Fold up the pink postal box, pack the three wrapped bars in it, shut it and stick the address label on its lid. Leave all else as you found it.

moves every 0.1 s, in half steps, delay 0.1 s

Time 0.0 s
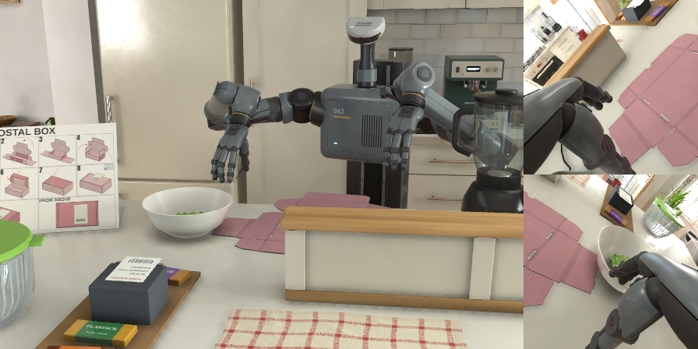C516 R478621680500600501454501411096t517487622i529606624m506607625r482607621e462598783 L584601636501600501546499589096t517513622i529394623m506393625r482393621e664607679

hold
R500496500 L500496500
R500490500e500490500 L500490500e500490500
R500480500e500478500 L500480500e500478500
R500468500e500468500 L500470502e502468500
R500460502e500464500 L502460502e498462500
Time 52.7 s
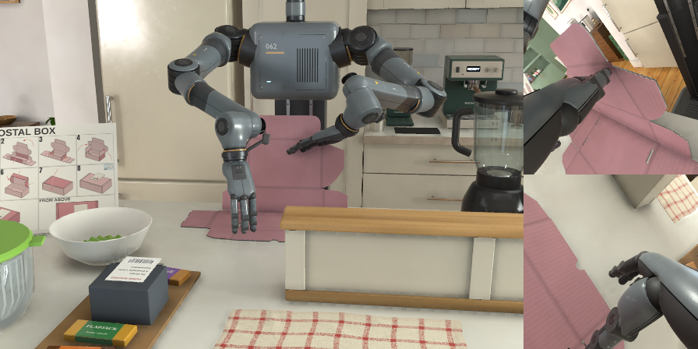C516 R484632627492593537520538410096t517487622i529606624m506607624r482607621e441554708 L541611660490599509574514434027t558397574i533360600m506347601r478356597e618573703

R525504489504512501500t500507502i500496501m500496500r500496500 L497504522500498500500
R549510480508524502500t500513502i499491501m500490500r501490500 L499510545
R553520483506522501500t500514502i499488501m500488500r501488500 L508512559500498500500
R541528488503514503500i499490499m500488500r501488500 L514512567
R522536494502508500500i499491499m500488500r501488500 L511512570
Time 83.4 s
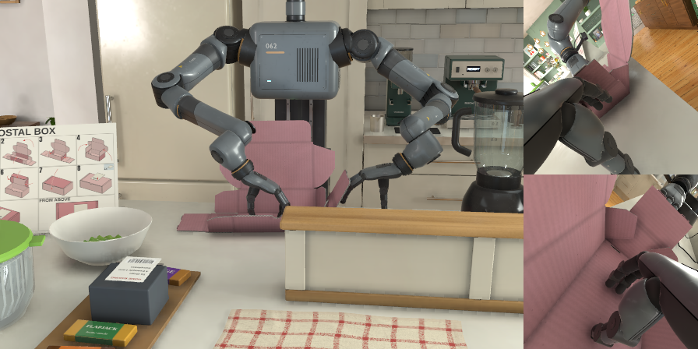C516 R499645657500600500600500498058t517510624i527584625m506585625r484585621e428566722 L568636657472596503595528488096t518513622i529394623m506393624r482393621e635578728

Rt498501500i500499500
Ri500501500
Rt498500500
Lm500499500
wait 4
Rt498499500
Ri500502500
hold
hold
hold
Rt497498500
hold
Ri500503500
hold
hold
Rt498498500
Rm500498501
hold
Ri500504501
Rt498497500
Ri500503500
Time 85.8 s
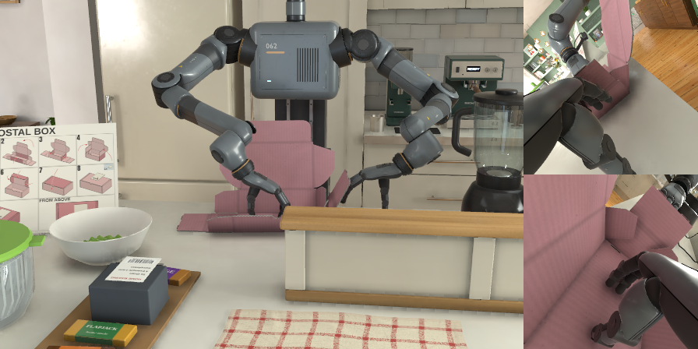C516 R499645657500600499600500498060t516509624i527585625m506585625r484585621e428566722 L568636657472596503595528488096t517513622i529394623m506393625r482393621e635578728

R495506503t499494499i501508499m500503500r500504500
R495464503t500487499i501514499m500510500r499510500
R498418500500502502500t501484499i501515499m500519499r499513500e473456500
R499396494498506500500t502484499i501511500m500519500r499514500e471448500
R498414489499514496500i501506500r499513500e476460505
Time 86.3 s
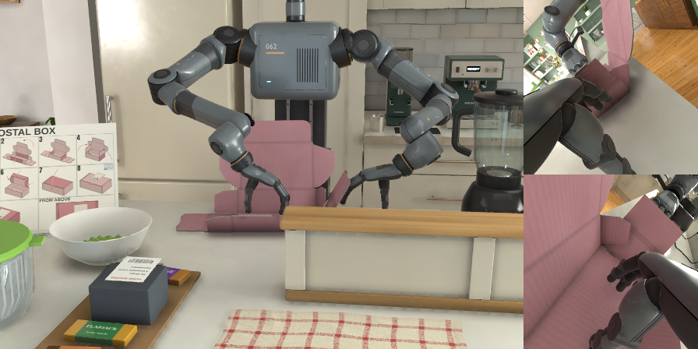C516 R499634656499600499600501497088t515494623i528600624m506598625r483596621e423559722 L567637656472596503595528488096t517513622i529394623m506393624r482393621e635578728

R498452479498526491500i500504499m500506500
R497486467496532489500
R495502464494534489500
R495502464494536489500
R499502467494536489500
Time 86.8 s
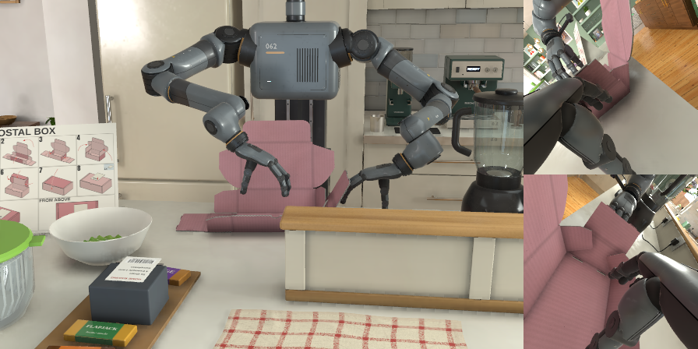C516 R498625649507600495595492470096t517487622i529602625m506607625r482607621e419558725 L567637656473596503595528488096t517513622i529394623m506393624r482393621e635578728

R499502467492536490500
R497502467492536490500
R497504467494536489500
R497504467494536489500
R497504467492536488500
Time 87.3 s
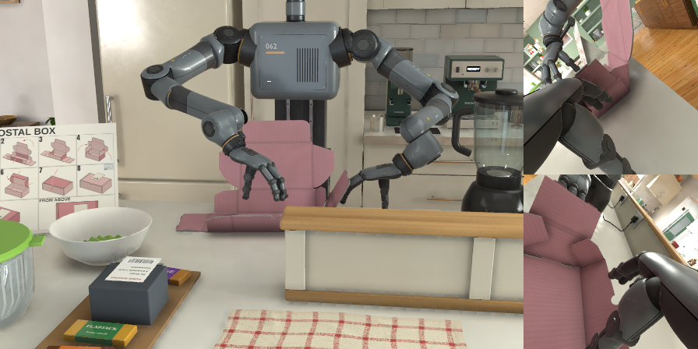C516 R498625639514598486578481440096t517487622i529602625m506607625r482607621e419564728 L568637656473596503595528488096t517513622i529394623m506393624r482393621e635578728

R497504467492536488500
R499514469494532490500
R497548475495524493500
R499578484497516495500
R499582494498508498500
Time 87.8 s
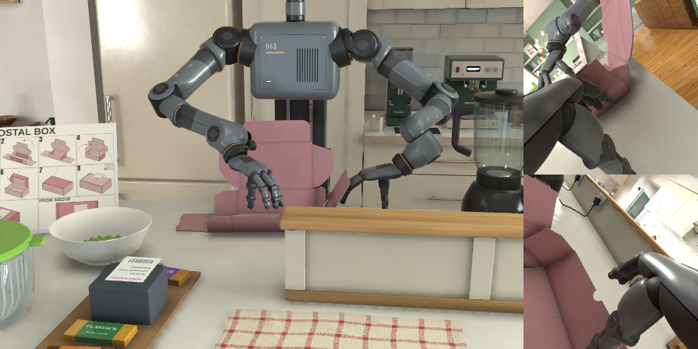C516 R497633631517596477557472423096t517487622i529602625m506607625r482607621e427580733 L568637656473596503595528488096t517513622i529394623m506393624r482393621e635578728

R502564500498498500500
R507532508500484500500
R506514511500474502500
R504512509500476500500i500504499
R504514509500480500500i500504499
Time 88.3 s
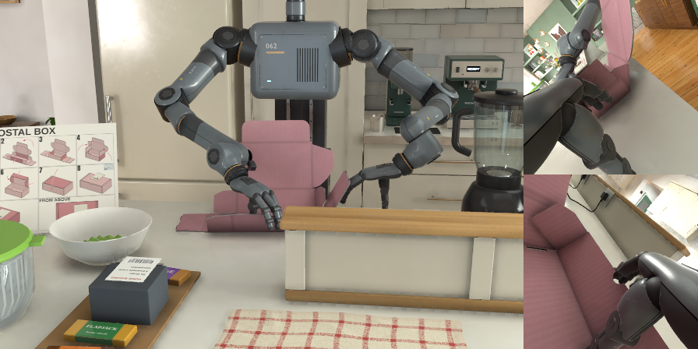C516 R499642631520596478564471429096t517486622i529603624m506607625r482607621e427573727 L568636656473596503595528488096t517513622i529394623m506393624r482393621e635578728

R504514509500480500500i500504499
R498514508500484500500t500502501
R493514505500486502500e502470480
R498514508500484500500e505502497
R502512511498480500500t497500500e505514503
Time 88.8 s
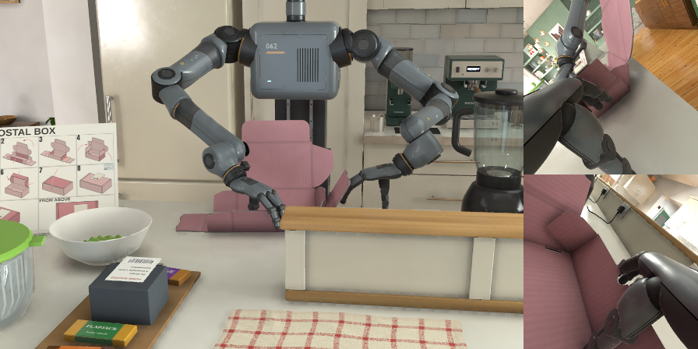C516 R500642632522596482574472439096t520488622i529608623m506607625r482607621e427563720 L568637656472596503595528488096t517513622i529394623m506393624r482393621e635578728

R503512513498478500500t496500500e507522506
R507512514498472500500t495500500i500498501e512534509
R507512514498470498500t495499499e517536508
R504512511498480498500t494499499e514528503
Ri500498501
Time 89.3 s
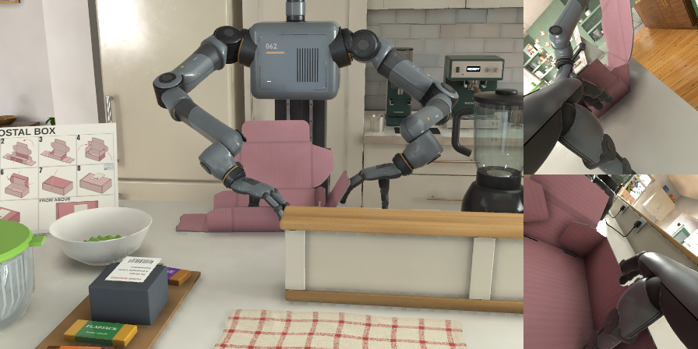C516 R502642635526596487585471456096t519488622i529608623m506607625r482607621e430567721 L568636656472596503595528488096t517513622i529394623m506393624r482393621e635578728

Ri500498501
Rt496500500
Ri500498501
hold
R497512503
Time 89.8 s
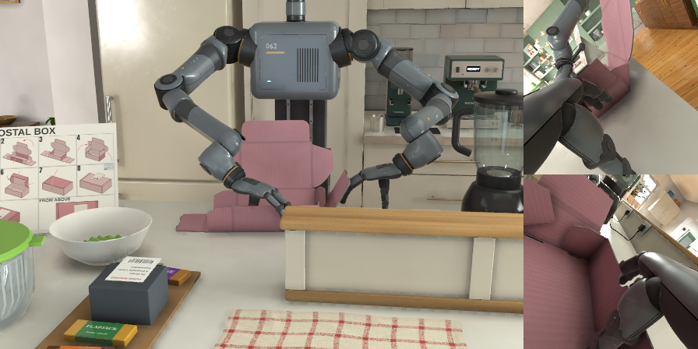C516 R502642635525596487586472457096t516487622i529605624m506607625r482607621e430567721 L568636656472596503595528488096t517513622i529394623m506393624r482393621e635578728

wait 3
Rt498499499
hold
Rt499500499
Ri500500499
Ri500501500
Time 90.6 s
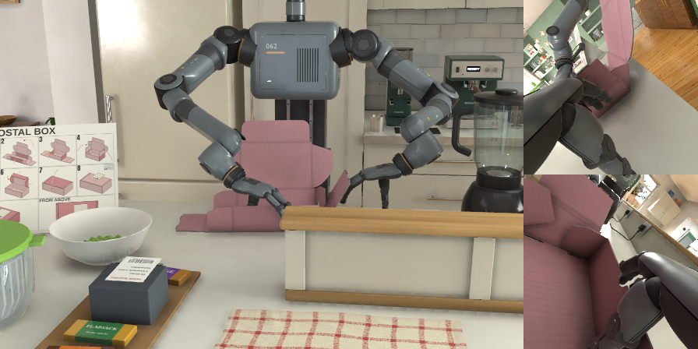C516 R502642635525596487586472457096t516487621i529605624m506607625r482607621e430567721 L568636656472596503595528488096t517513622i529394623m506393624r482393621e635578728

Rt499501501
Rt500503501
Rt500504501
Rt500504501
Rt500505501i500498500
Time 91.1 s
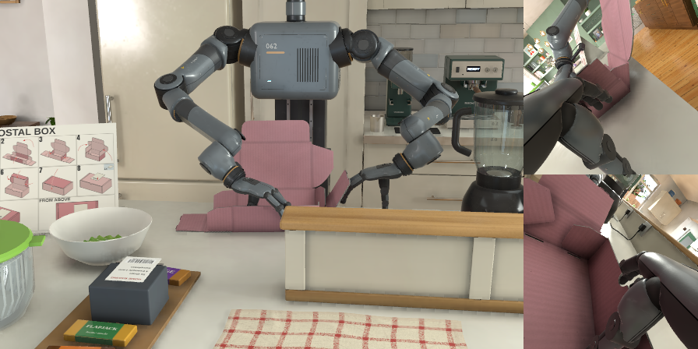C516 R502642635525596487586472457096t517487621i529607623m506607625r482607621e430567721 L568636656472596503595528488096t517513622i529394623m506393624r482393621e635578728

Rt500505501
Rt500506501
Ri500499500
Rt500504501i500496502
Rt499502500i499494502
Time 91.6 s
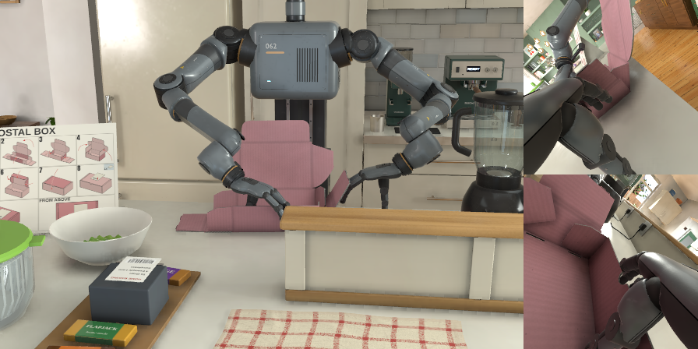C516 R501642635524596487586473457096t517490622i529605624m506607625r482607621e430567721 L567636656472596503595528488096t517513622i529394623m506393624r482393621e635578728

Ri499494502
Rt499503500
Rt499504501i500496501
Rt499503501
Ri500496501
Ri500496501
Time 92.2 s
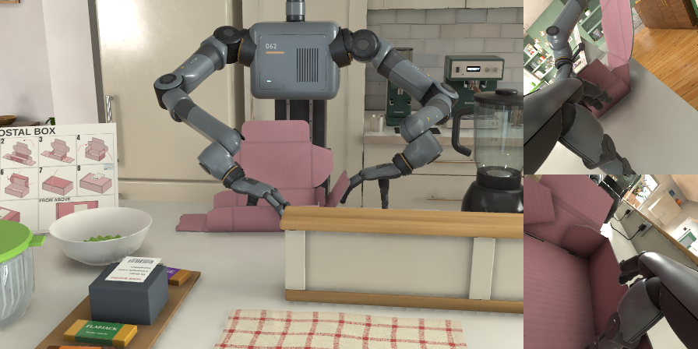C516 R502642635525596487586472457096t517488621i528599625m506607625r482607621e430567720 L568636656472596503595528488096t517513622i529394623m506393624r482393621e635578728

R498512508 L496502501 B501500502
R493512515498500498500 L493502505502502500500 B504500506
R491512521 L492500509 B507500512
R493512523499500496500 L492500510500502500500 B509500516
R493512525499502496500 L489502512500504500500 B510500519
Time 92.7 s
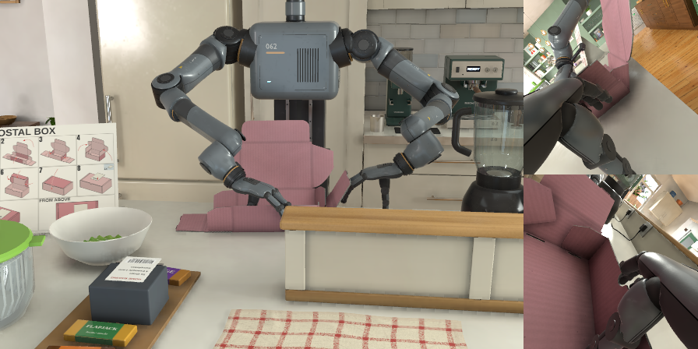C516 R503642635525596488587472458096t516487621i528596626m506607625r482607621e428566717 L569636657472596503596528490096t517513622i529394623m506393624r482393621e636578729

R490512528t501505501 L487502512500504500500 B510500519
R486512528499502496500 L483502511500504500500 B510500517
R482512525499504496500i500501500 L480502506500506500500 B508500514
R481512520499504496500 L478502499500506500500 B505500509
R483512515499504496500i500501500 L480500496500504500500
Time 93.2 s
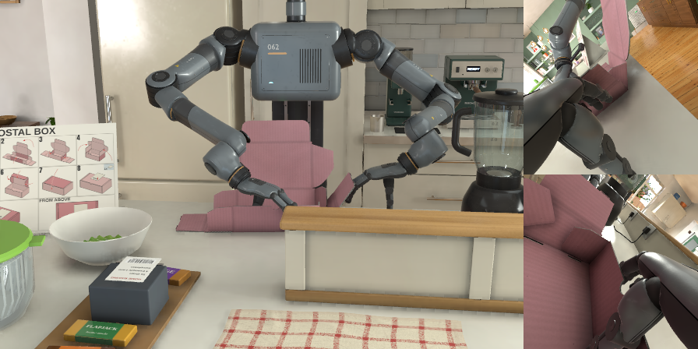C516 R505642634524596488587473460096t516488622i528597626m506607625r482607621e424563711 L571637658472596502596528491096t517513622i529394623m506393624r482393621e638579730

R483512511499504496500t501504501i500501500 L483500494500504500500
R483512511t501502500i500501499 L485500495500504500500
R486512509i500501499 L489500496
R492512507501500496500t501498499i500501499
R494512507i500499501 L496500499
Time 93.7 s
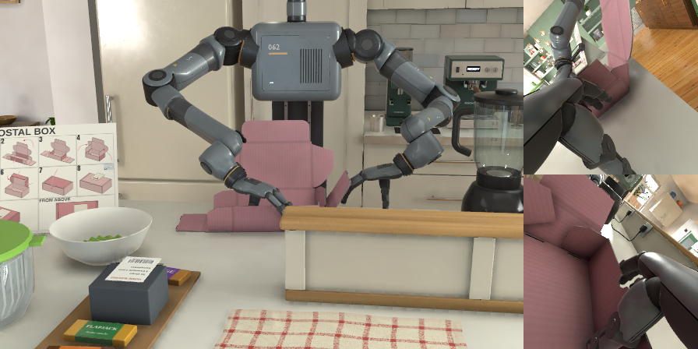C516 R502642635525596487586472458090t517497623i528599625m506607625r482607621e422563713 L568637657472596503595528488096t517513622i529394623m506393624r482393621e636580728

R499512506t501495499i500497501
R499512506 L500500500
Rt502495500i500498500
hold
R498500500500500500500i500501500
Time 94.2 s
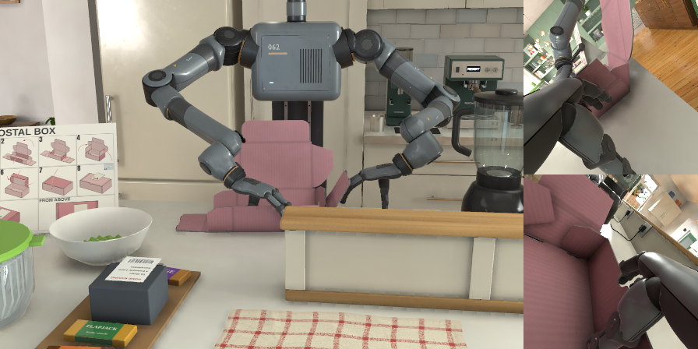C516 R502642635525596487586472457088t518497623i528597625m506607625r482607621e422563714 L568637657472596503595528488096t517513622i529394623m506393624r482393621e636580728

hold
hold
Rt499497500i500498501
Rt498496499i500499500
Rt498496498
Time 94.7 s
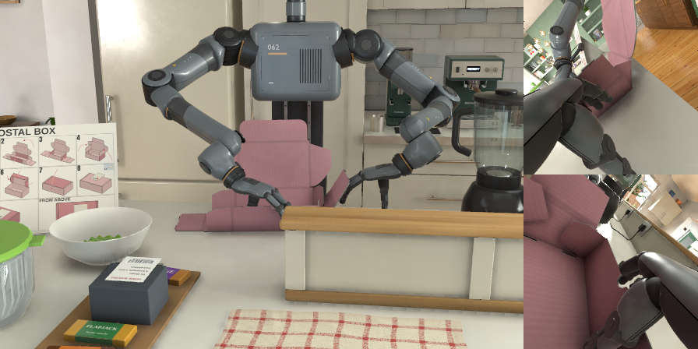C516 R502642635525596487586472457095t519491623i528597626m506607625r482607621e422563714 L567637657472596503595528488096t517513622i529394623m506393624r482393621e636580728

Rt498498498i500501499
Rt498499499i500501500
R500502500t498501500i500499501
Rt498502501i500498501
Rt498504501i500499500
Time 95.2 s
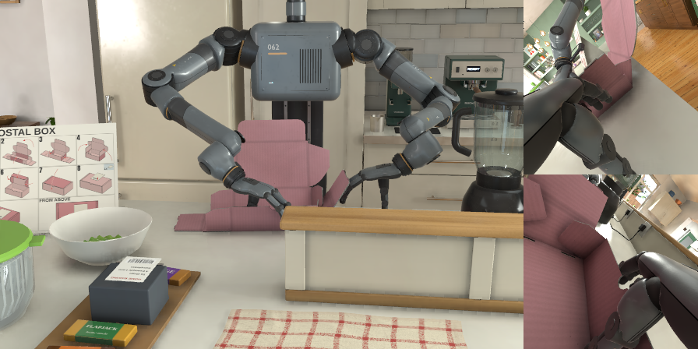C516 R502642635525596488586472457096t518489621i528597626m506607625r482607621e422563714 L567637657472596503595528488096t517513622i529394623m506393624r482393621e636580728

Ri500501499
Ri500503499
hold
hold
hold
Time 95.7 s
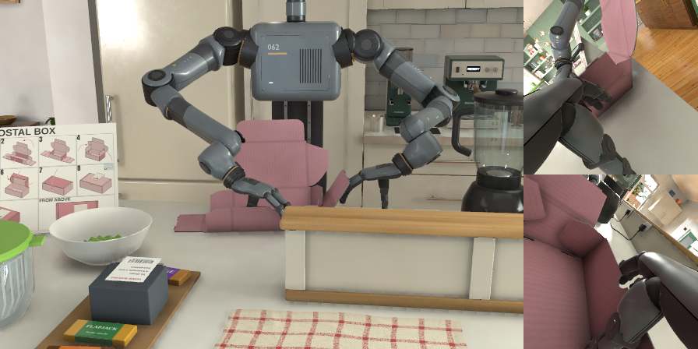C516 R502642635525596488586472457096t517491622i528600625m506607625r482607621e422563713 L567637657472596503595528488096t517513622i529394623m506393624r482393621e636580728

Rt499501500i500499500
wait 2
Rt500501500i500498501
Ri500497501
hold
Ri500499500
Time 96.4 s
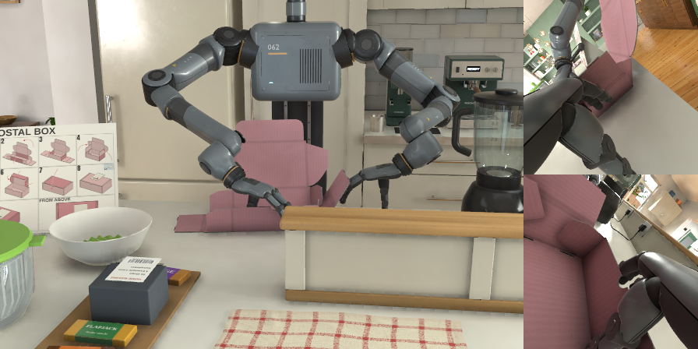C516 R502642635525596488586472457094t517491622i528597626m506607625r482607621e422563713 L567637657472596503595528488096t517513622i529394623m506393624r482393621e636580728

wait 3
Ri500499500
Rt500501500
hold
Ri500499501
Ri500498501
Rt501500501i500499501
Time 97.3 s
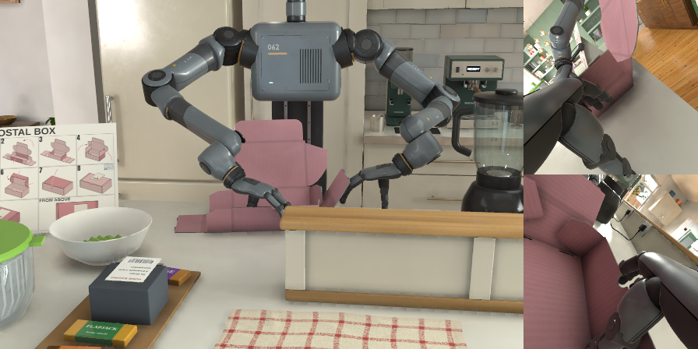C516 R502642635525596488586472457094t517492622i528597626m506607625r482607621e422563713 L567637657472596503595528488096t517513622i529394623m506393624r482393621e636580728

Ri500501500
Ri500502499
Rt500501500i500503499
Ri500503498
Ri501507498
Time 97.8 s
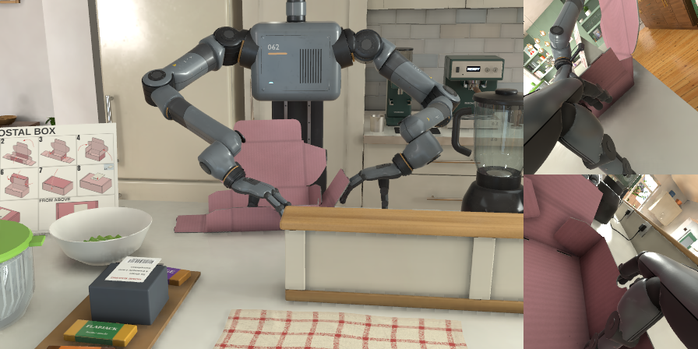C516 R502642635525596488586472457094t518491622i528597626m506607625r482607621e422563713 L567637657472596503595528488096t517513622i529394623m506393624r482393621e636580728

Ri501508497
Rt499501500i501509497
Ri501507497
Ri501508497
hold
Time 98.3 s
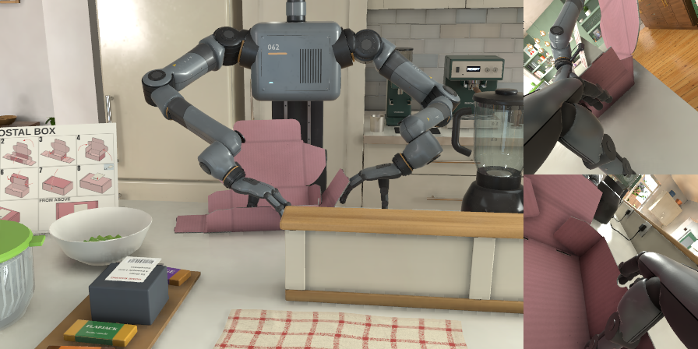C516 R502642635525596488586472457096t518491622i529604624m506607625r482607621e422563713 L567637657472596503595528488096t517513622i529394623m506393624r482393621e636580728

Ri501506497
hold
hold
Rt499501500
hold
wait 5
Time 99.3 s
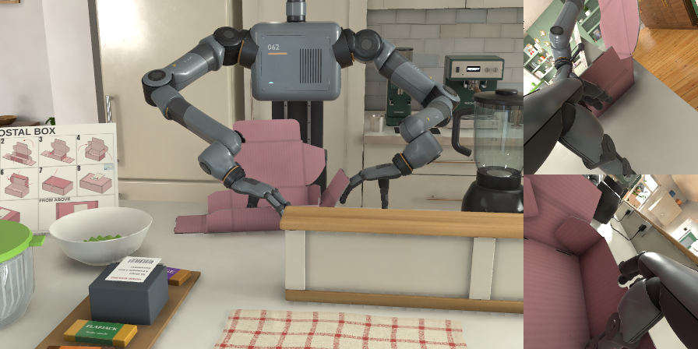C516 R502642635525596488586472457096t517492622i529606623m506607625r482607621e422563713 L567637657472596503595528488096t517513622i529394623m506393624r482393621e636580728

hold
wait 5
Ri500503499
hold
hold
hold
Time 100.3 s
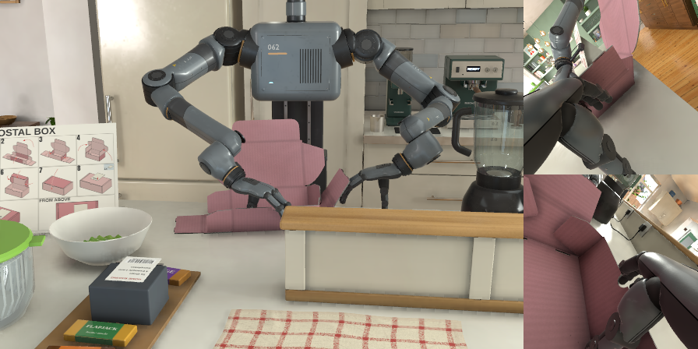C516 R502642635525596488586472457096t517492622i529609622m506607625r482607621e422563713 L567637657472596503595528488096t517513622i529394623m506393624r482393621e636580728

hold
Ri500499500
Ri500498501
hold
hold
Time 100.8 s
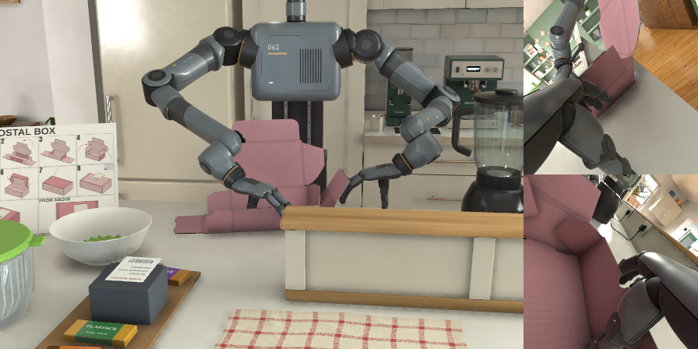C516 R502642635525596488586472457096t517492622i529608623m506607625r482607621e422563713 L567637657472596503595528488096t517513622i529394623m506393624r482393621e636580728

Ri500498501
hold
Ri500497501
hold
R500506500
R500508500500496500500
R501510504500486500500
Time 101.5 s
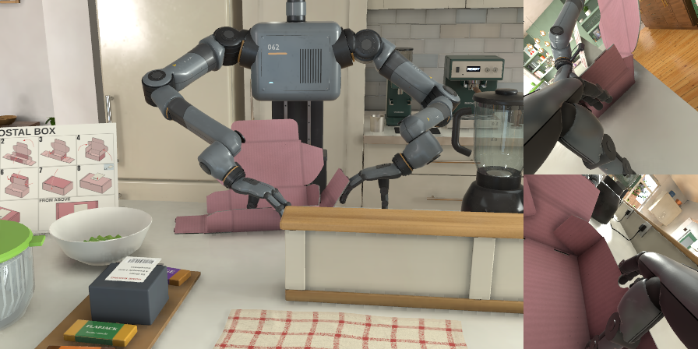C516 R502642635525596488586472457096t517492622i529605624m506607625r482607621e422563713 L567637657472596503595528488096t517513622i529394623m506393624r482393621e636580728

R504510509498476500500
R504508511498470498500
R504508511500472498500
hold
R501510504498494500500t497500500i500500499
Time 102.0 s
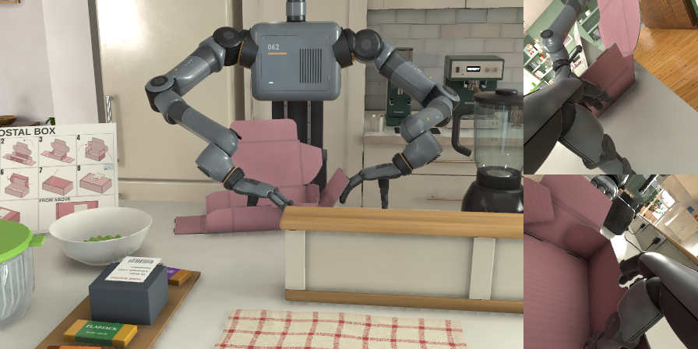C516 R503642637527596493593472475096t519492622i529606624m506607625r482607621e425568713 L567637657472596503595528488096t517513622i529394623m506393624r482393621e636580728

hold
Rt496500500
hold
Ri500499501
Ri500496502
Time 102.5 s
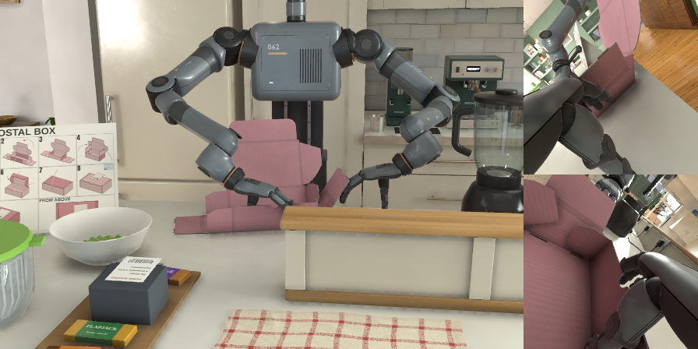C516 R503642637527596493593473476096t518492622i529605623m506607625r482607621e425568713 L567636657472596503595528488096t517513622i529394623m506393624r482393621e636580728

Ri499494502
R500508500i499492502
Rt496501500i499492502
hold
Ri499495502
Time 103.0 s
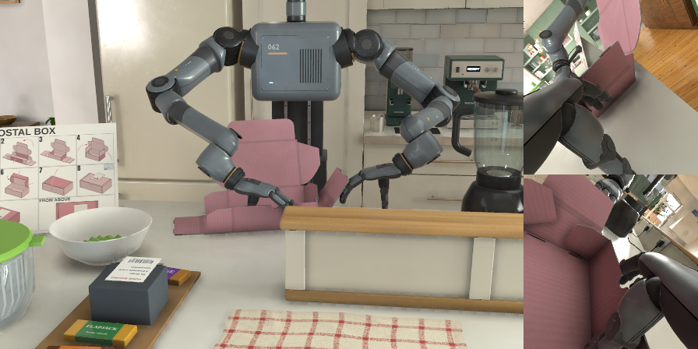C516 R503642637527596493593472476095t518491622i528599625m506607625r482607621e425568713 L567636657472596503595528488096t517513622i529394623m506393624r482393621e636580728

Rt497501500i500496501
Ri500496501
hold
Ri500498501
Ri500499500
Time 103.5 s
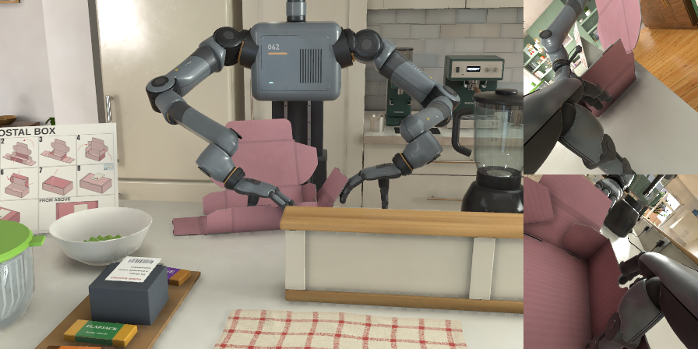C516 R503642637527596493593473476093t517491622i528595626m506607625r482607621e425568713 L567636657472596503595528488096t517513622i529394623m506393624r482393621e636580728

Ri500500499
Rt498501500i500501499
Ri500503499
hold
Ri500501500
hold
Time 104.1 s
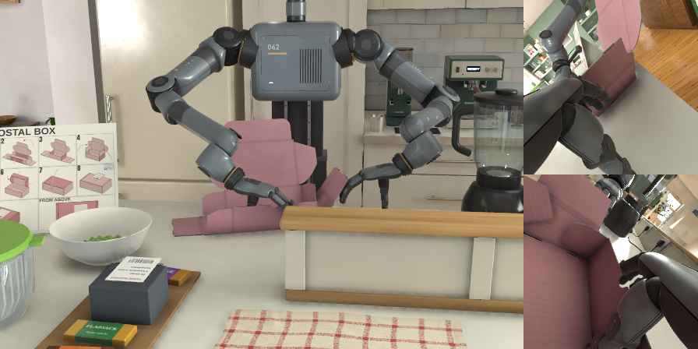C516 R503642637526596493593473476093t517492622i528597625m506607625r482607621e425568713 L567637657472596503595528488096t517513622i529394623m506393624r482393621e636580728

Ri500499501
Rt499500501 Lt500496501i500501501m500501500r500502500
R500512500t499500500 L485494505500496500500t500488502i499512502m500506500r501507500
R500516500i500498500 L464486517502490502500t500484501i498517501m500512500r501512500
R498518502t499501500i500499500 L451480526501486504500t500486501i499514501m500512500r501513500
R498518502 L447478527501484504500t500489500i499510500m500512500r501513500
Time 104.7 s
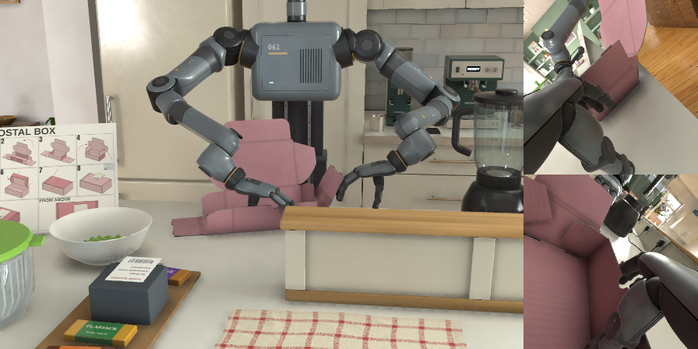C516 R503642637526596493593473476094t517491622i528596626m506607625r482607621e426568713 L561634660471596501595529495075t517498624i528410625m506403625r483404621e637580732

L449478520501486504500t500488500i499510500m500512500r501513500
L451478510501490506500t500489500i499511500m500512500r501513500
Ri500501500 L453480498500496510500t500495500i500504500m500512500r501510500
L455482490499498512500t500497500i500504500m500505500r500505500
L458484487499500512500t500502500i500501500m500501500r500503500
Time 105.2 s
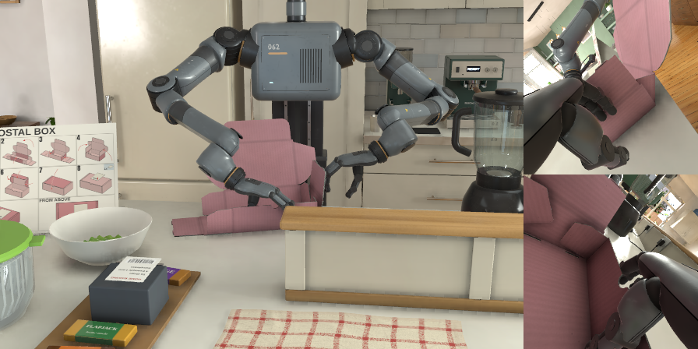C516 R503642637526596493593473476095t518491622i528598626m506607625r482607621e426568712 L547627663463593499593537502049t517486624i527421625m506421625r485421621e636582733

Ri500501500 L459488489499500512500t500492499i499506499m500501499
L461492492501500515500t501481497i499512498m500504499
Ri500501499 L460496495501500515500t502474494i499515497m500507498
L463504502499500514500t500504500i500497500m500499501
L465512509499500514500t499513502
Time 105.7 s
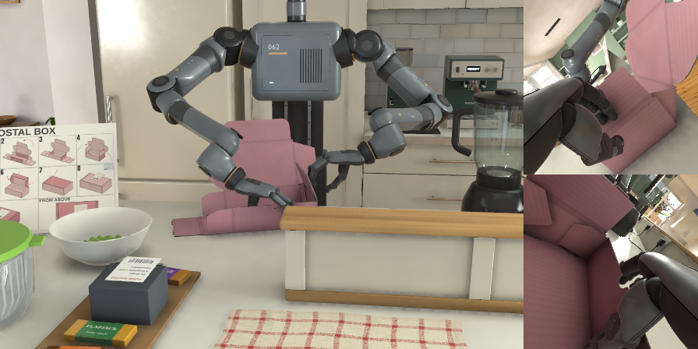C516 R503642637526596493593474476095t518491622i528599625m506607625r482607621e426568712 L537625662452588498588548502021t518467620i525433623m506427623r485425620e631588732

L468516516502500511500m500494502r500497501
L471516520501502506500m500494502r500496501
Ri500499501 L476516526i500497501m500493502
Ri500498501 L479514530m500492502r500499500
Ri500497501 L485512533m500493502r500501500
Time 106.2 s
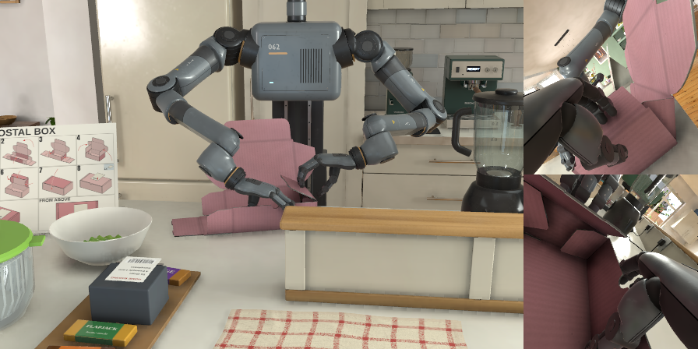C516 R503642637525596493593474476096t517491622i528599625m506607625r482607621e426568712 L531627669446584498584554502045t517484623i526422625m506423624r485421621e629591736

L490512539e512496521
L491512531i500501500m500496502e511494515
Ri500498501 L495512515m500498502
Lm500499502
Ri500498500 Lm500500502
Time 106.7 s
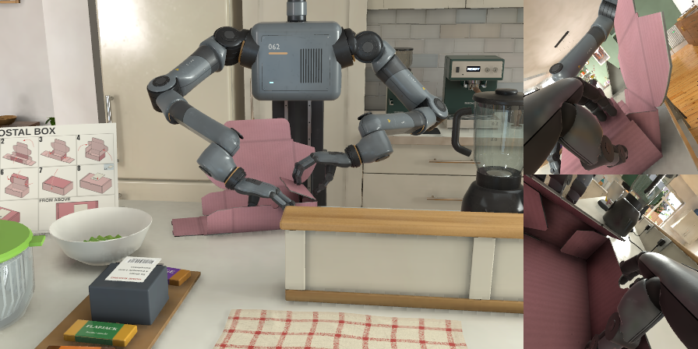C516 R503642637525596493593474476095t517491622i528598626m506607625r482607621e426568712 L530628674446584497584554502047t517484623i526423625m506418625r485422621e631590740

Ri500498500 Lm500502502
Ri500500499 Lm500503501
Ri500501500 Lm500503501
Ri500501500 Lm500504500
Lm500504500
Ri500499500 L498512500m500505500
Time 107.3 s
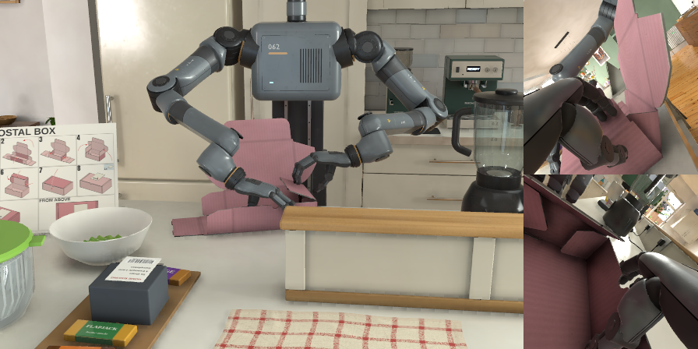C516 R503642637525596493593474476095t517491622i528598625m506607625r482607621e426568712 L529628674446584497584554502047t517484623i526423625m506419625r485422621e631590740

Lm500506500
hold
Ri500498501 Lm500506500
Lm500507499
hold
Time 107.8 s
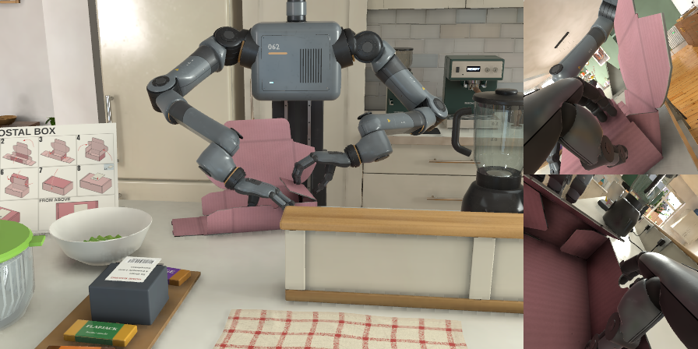C516 R503642637526596493593474476095t517491622i528598626m506607625r482607621e426568712 L529627674446584497584554502046t517484623i526423625m506420625r485422621e631590739

Ri500499500 Lm500507499
Ri500500499 Lm500507499
Ri500501499 Lm500508499
hold
Ri500499501
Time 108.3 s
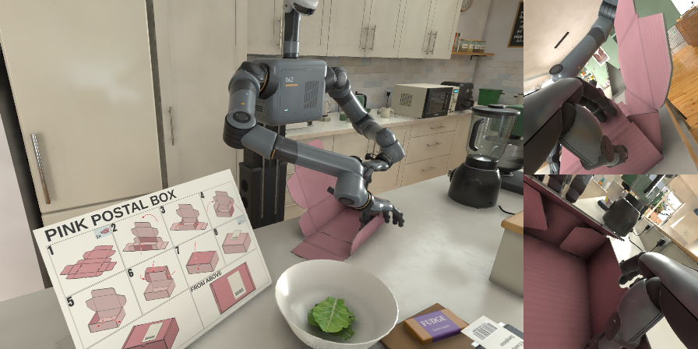C520 R593627476524596511587474542094t517492622i528598625m506607625r482607621e485553483 L589613520460584463563554556045t517484623i526423625m506421624r485422621e623576636

hold
Ri500497501 Lm500508499
Ri500499500
hold
Ri500501500
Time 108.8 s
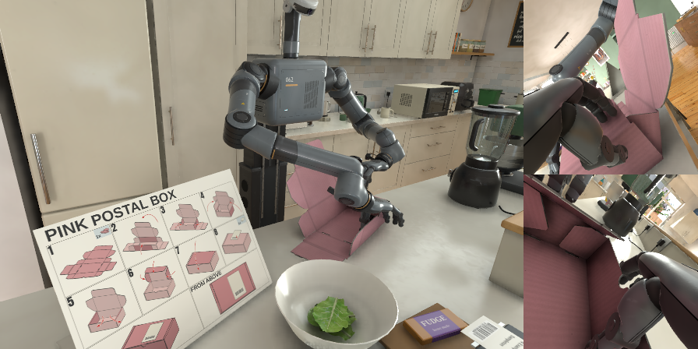C520 R593627476524596511587473542095t517491622i528599625m506607625r482607621e485553483 L589613520460584463563554556045t517484623i526423625m506422624r485422621e623576636

Lm500508500
hold
hold
Rt499501500i500499500
Ri500500499 Lm500508499
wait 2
Ri500498501
Ri500497502
Ri500496502
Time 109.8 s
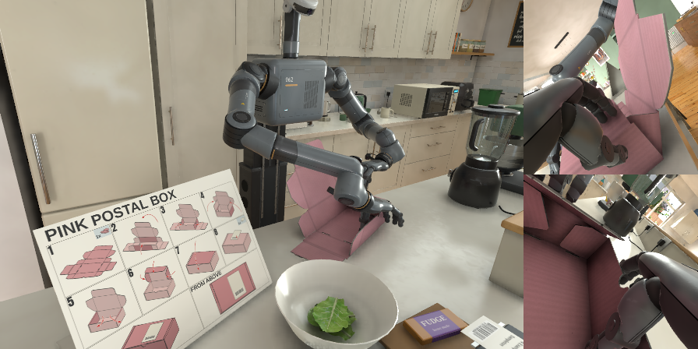C520 R593627476524596511587474543095t517492622i528599625m506607625r482607621e485553483 L589613520460584463563554556045t517484623i526423625m506422624r485422621e623576636

Ri500498500
hold
Ri500501499 L502514499504500499500
hold
L503514500
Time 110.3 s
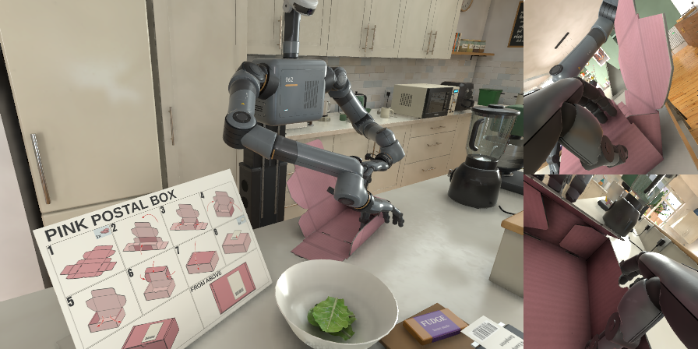C520 R593627476524596511587474542094t517492622i528598625m506607625r482607621e485553483 L589613520460584463563555556045t517484623i526423625m506423624r485422621e623576636

hold
Ri500499500 Lm500507500
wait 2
Ri500499501
Ri500498501
Lm500506499
Ri500497501
hold
